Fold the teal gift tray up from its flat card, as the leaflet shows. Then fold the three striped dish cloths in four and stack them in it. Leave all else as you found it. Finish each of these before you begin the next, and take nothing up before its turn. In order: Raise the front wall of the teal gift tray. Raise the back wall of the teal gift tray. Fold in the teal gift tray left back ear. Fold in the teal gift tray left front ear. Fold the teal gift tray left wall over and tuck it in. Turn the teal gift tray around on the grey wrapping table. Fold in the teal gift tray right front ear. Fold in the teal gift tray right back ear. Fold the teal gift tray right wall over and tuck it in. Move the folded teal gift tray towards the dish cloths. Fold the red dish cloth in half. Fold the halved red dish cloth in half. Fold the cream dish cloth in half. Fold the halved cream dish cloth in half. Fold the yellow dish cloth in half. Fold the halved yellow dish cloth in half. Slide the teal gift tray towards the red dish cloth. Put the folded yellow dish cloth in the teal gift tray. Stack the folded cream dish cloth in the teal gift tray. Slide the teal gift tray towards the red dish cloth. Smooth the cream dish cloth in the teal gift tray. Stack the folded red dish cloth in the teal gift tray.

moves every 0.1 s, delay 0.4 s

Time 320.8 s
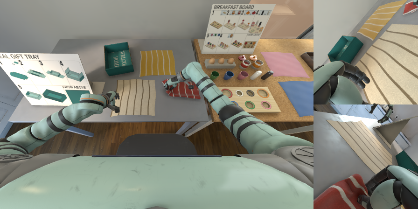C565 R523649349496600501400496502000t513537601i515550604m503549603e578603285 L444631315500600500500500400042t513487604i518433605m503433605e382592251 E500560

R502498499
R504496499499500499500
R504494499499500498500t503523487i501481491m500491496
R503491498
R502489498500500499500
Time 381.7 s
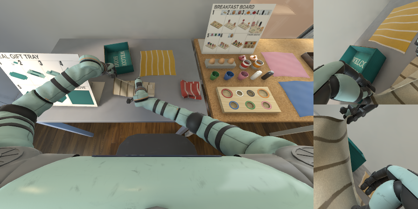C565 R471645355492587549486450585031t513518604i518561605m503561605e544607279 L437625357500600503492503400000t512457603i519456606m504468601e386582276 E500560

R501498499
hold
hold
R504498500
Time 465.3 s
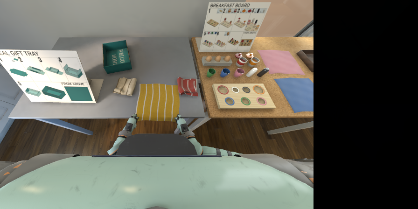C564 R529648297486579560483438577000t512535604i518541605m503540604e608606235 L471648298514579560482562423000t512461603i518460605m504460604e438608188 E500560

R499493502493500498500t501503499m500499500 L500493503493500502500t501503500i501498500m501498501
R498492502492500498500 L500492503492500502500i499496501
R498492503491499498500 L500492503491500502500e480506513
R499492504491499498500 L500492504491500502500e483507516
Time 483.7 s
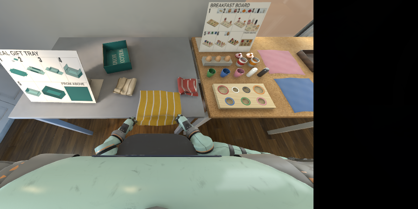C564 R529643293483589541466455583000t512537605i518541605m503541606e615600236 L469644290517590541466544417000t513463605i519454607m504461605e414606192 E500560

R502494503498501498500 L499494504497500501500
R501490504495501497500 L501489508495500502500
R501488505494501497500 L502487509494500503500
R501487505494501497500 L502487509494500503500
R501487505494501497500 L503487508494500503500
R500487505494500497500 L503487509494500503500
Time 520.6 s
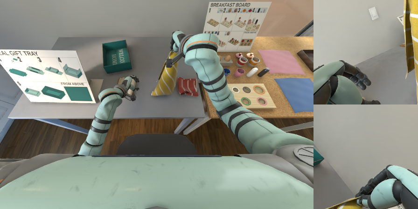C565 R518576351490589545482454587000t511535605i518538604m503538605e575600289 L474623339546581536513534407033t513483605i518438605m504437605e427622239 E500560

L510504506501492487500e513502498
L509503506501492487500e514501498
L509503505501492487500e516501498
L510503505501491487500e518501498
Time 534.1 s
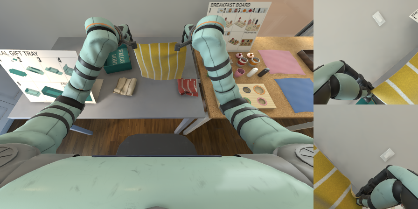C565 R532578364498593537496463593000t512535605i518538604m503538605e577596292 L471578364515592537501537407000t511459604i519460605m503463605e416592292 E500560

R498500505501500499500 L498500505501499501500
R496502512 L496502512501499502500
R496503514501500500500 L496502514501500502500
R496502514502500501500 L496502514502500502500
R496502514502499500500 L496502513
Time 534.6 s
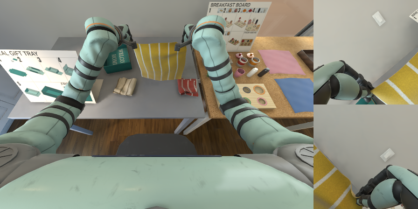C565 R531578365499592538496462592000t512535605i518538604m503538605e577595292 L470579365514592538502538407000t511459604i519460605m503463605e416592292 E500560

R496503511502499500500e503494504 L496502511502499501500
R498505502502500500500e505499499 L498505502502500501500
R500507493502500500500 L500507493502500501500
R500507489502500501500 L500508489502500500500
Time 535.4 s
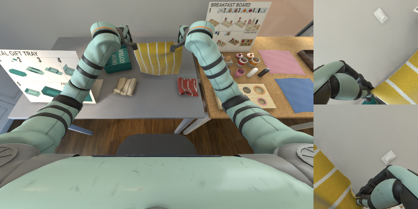C565 R529583372498591542495458591000t512535605i518538604m503538605e578594293 L468583372511590541501542409000t511459604i519460605m503463605e415592292 E500560

R500513482 L500513483e494508488
R500513481 L500513481e495510486
R500513481 L501513480e496511486
R501514481 L500513481e496510485
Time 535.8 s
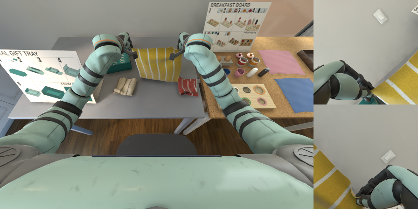C565 R529588367498590544495456590000t512535605i518538604m503538605e580598289 L468588367511589544501544410000t511459604i519460605m503463605e413596287 E500560

R500514481 L500514481e496510485
R500513481 L500514481e496509484
R500513481 L500514481e496509484
R500513482 L500513482e496507485
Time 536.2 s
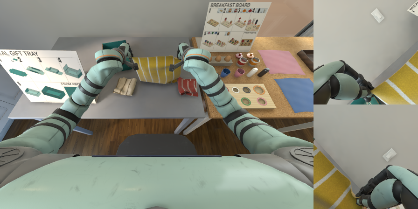C565 R529594359498590544495456590000t512535605i518538604m503538605e582603282 L468595359511589543501544410000t511459604i519460605m503463605e410600281 E500560

R500513482499500500500 L500513483499500500500e497507486
R500513483 L500512483e497506486
R501513483499500500500 L501512482498500501500e497506486
R500512483498500500500 L500513483
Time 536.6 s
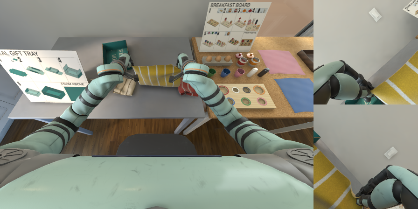C565 R529602350498590544495456590000t512535605i518538604m503538605e585609273 L468602351511589543502544410000t511459604i519460605m503463605e408605272 E500560

R500512483 L500513483499500500500
R500513482 L500513483499500500500
R500512482499500500500 L500512482498501500500
R500512484498500500500 L500512483497501500500
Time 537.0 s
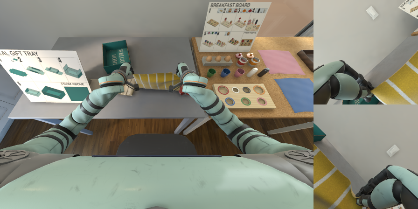C565 R529608343498591542495458591000t512535605i518538604m503538605e586612266 L468608343510590542501542409000t511459604i519460605m503463605e407608266 E500560

R500512485497500499500e503503489 L500512485497500500500
R500512485496501499500e503503490 L500511485497500500500
R500512485496501500500 L501512484497501501500
R500511485497500500500 L500512485497501501500
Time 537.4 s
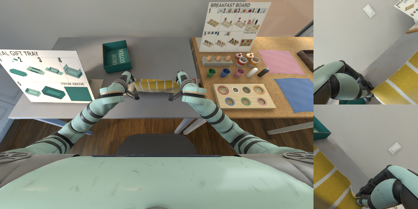C565 R528614336498591540495460591000t512535605i518538604m503538605e588614259 L468615336511591539501539408000t511459604i519460605m503463605e405611258 E500560

R500510485497500500500 L500510486497500500500
R501506490 L500506491
L500501496
hold
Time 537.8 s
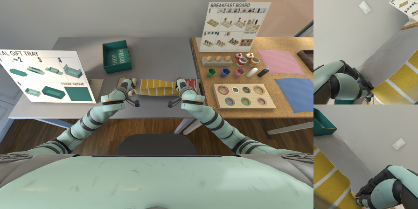C565 R528620330499593536495464593000t512535605i518538604m503538605e588615256 L468620330510593536500536407000t511459604i519460605m503463605e404612254 E500560

R500499500
hold
hold
hold
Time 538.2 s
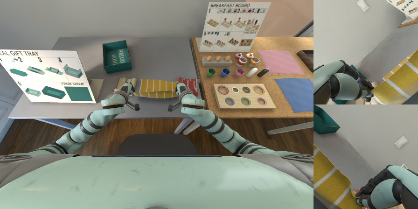C565 R529622327499594534495466594000t511535605i518538604m503538605e589616252 L468622327511594534500534406000t511459604i519460605m503463605e404612251 E500560

R501500503496501500500 L502500507496502500500e500497514
R503502508491503500500 L504502516491504501500e503495525
R503502511490504500500 L504502519489504501500e505494527
R503502511490504500500 L505501518489504500500
R503502510489504500500 L505501517490505501500
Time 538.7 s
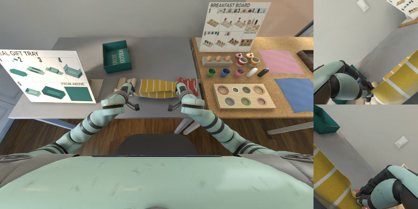C565 R529622327499594533495467594000t511535605i518538604m503538605e588616253 L468622328511594533500533406000t511459604i519460605m503463605e404612253 E500560

R502501509490504500500 L504500517491504501500
R502504511492502500500 L503503516491503500500
R502506513493501500500 L503506516492501500500
R502507514493500500500 L503506517494501501500
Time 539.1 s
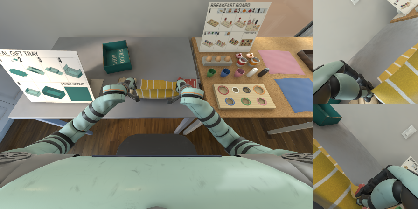C565 R530624331500598520500480598000t511536604i518539604m503538605e582617256 L470624334512598518495519402000t511459604i519460605m503463605e406610262 E500560

R502507515493500500500 L503507517494501501500
R502507515494500500500e499494516 L503507517494501501500
R503507514494500500500 L502507517494500501500
R503507514494500500500 L502507516494500501500
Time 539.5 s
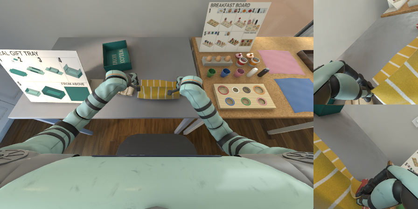C565 R531627336500600506504494600000t511536604i518539604m503538605e576617262 L471626342511599504490505401000t511459604i519459605m503463605e409607271 E500560

R502507514494500501500 L502507516494501501500
R501508512495500501500 L502508514495501500500
R501509511496500500500 L502508512497500500500
R501509511497500500500 L501508512497500501500
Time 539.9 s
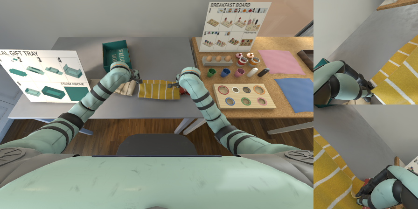C565 R532631343500600494503506600000t511536604i518539604m503538605e574614270 L472631350510599493489494401000t511459604i519459605m503463605e414603280 E500560

R501509510497500500500 L501509512497501501500
R501509510497500500500 L501509511497500500500
R501509511497500500500 L501509511497500500500
R501509511497500500500 L502509512498501500500
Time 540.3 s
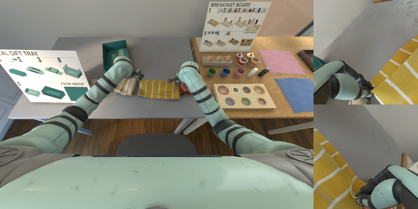C565 R532635349500599486503514599000t511536604i518539604m503538605e573611274 L473635357509599485488486402000t512459604i519459605m503463605e419601285 E500560

R501508509 L501508511498500501500
R501504505499500500500 L500504506499500501500
hold
hold
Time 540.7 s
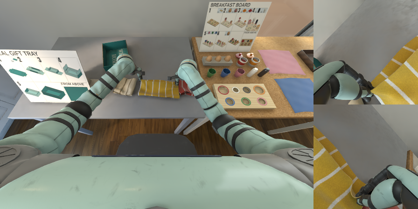C565 R533640354500598481503519598000t511536604i518539604m503538606e572609279 L474640362508598480487481403000t512459604i519459605m503463605e423599289 E500560

hold
hold
R500499500503500500500 L501500500502500500500
R500500501506499500500 L501501501505499500500
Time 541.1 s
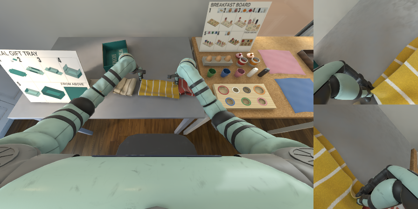C565 R533642356500598479503521598000t511536604i518539604m503538606e571608280 L474642364508597478487479403000t512459604i519459605m503463605e424598290 E500560

R500500501507498500500 L501501500506499501500
R500500501507499500500 L500501500506500501500
R500500501506499500500 L500501501506500501500
R500500501506499500500t506531482i497480489m502489493 L500501501506499500500t506470483i495523487m501510494
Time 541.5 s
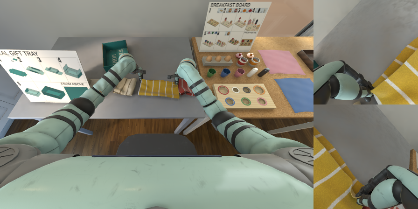C565 R533642356500598481503519598000t511536604i518539604m503538606e572608280 L474643365508598480487481403000t512459604i519459605m503463605e424598290 E500560

R500500501504499500500t504519490i499491495m501499497 L501500501504499500500t504483491i497512494m500500498
R501499501t502493500i501514503m500519502 L500499501t502509500i500492500m499480503
R501498501t502476501i501526502m500526501 Lt501528501i499473501m499473501
Rt503472500i502531500m500528500 Lt501533501i498471500m500474502
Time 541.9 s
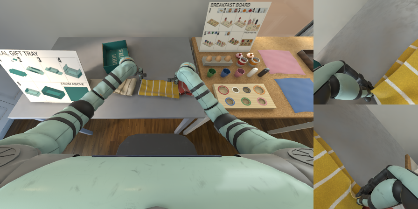C565 R533643358500600491501509600000t511536604i518539604m503538605e574609277 L474644366507599489488490401000t512459604i519459605m503463605e423600288 E500560

R500498500i502523498 L500498500t502531500i497475499m501485499
Rt500490499i501511499 Lt500514499i498490499m501491499
Ri500503500 Lt500504500i500498500
R500498500 L500498499t499499500
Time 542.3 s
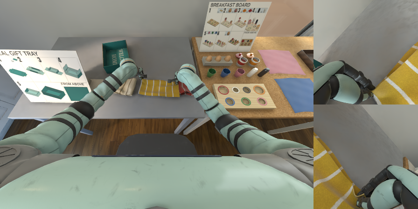C565 R533643359500600495500505600009t512529605i516549607m503552607e575609277 L474644367507599492489493401002t512465604i520452606m502449606e423600288 E500560

Rt500501500 L500498500
Lt500499500
hold
R500498500 L500498499
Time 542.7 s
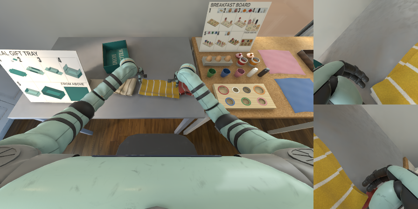C565 R533643359500600495500505600049t513508604i518570605m503570605e575609277 L474644367507599492489493401049t513492605i517429605m503431605e423600288 E500560

L500498500
hold
R499498499
L500497499
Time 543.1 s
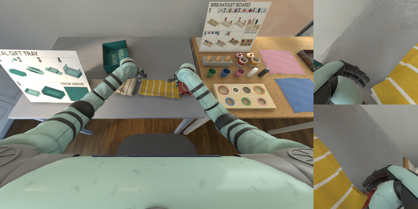C565 R533643359500600495500505600048t512509604i518570605m503570605e575609277 L474644367507599492489493401048t513491605i518430605m503431605e423600288 E500560

R500498500
hold
hold
hold
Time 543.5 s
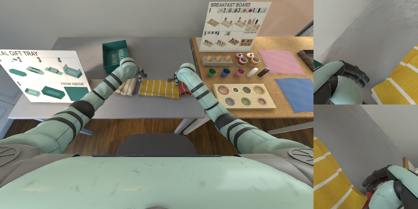C565 R533643359500600495500505600048t512509604i518570605m503570605e575609278 L474644368507599492489493401048t513491605i518430605m503431605e424600288 E500560

R500491498503499500500t500505500i500495500m500495500 L501491498504506501500t500495500i500505500m500505500
R499484497506497501500 L503484497508512503500
R499482496507497501500t500501500i500499500m500499500 L503481496509513503500
R499484496507497500500t501508499i500496499m500498499 L503482496508513502500t500493499i500504499m500502499
R498490496506496500500t500501500i500498500m500497500 L503489495506514501500t500499500i500502500m500502500
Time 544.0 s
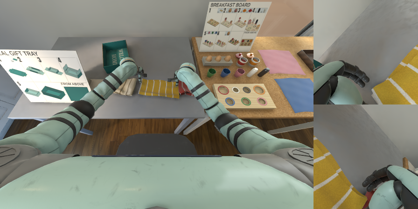C565 R533643360500600495500505600048t512509604i518570605m503570605e575609277 L474643367506600493488494401048t513491605i518430605m503431605e422600288 E500560

R496497496505496501500t500506500i500492500m500491500 L504497494504515499500t500495500i500507500m500508500
R496500496504497501500t500509500i500489500m500489500e507500497 L503500494502515497500t500491500i500511500m500511500
R496500495504497501500t500511500i500488500m500488500 L503499493502514497500t500489500i500512500m500512500
R496500495504497500500t500509500i500495500m500495500 L504499493503514497500t500491500i500505500m500505500
